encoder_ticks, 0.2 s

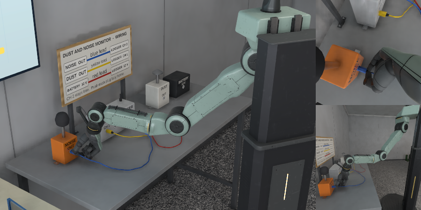R joints -57 38 59 -7 -80 128, 489 613 39, 0 71 -70, 42 -64 -64, 0, tips 22 44 128, 25 63 130, 8 53 77, -14 50 69. Torso joints 630. Base. Camera -1298 893 1120, 85 -32 -42, -35 -94 0
1401,2483,2714,1973,1140,3505,0,22,44,128,25,63,130,8,53,77,-14,50,69,630,0,0,2048

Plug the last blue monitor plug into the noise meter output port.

1405,2500,2685,1973,1158,3502,0,25,64,116,30,43,116,8,54,76,-14,50,68,630,0,0,2048
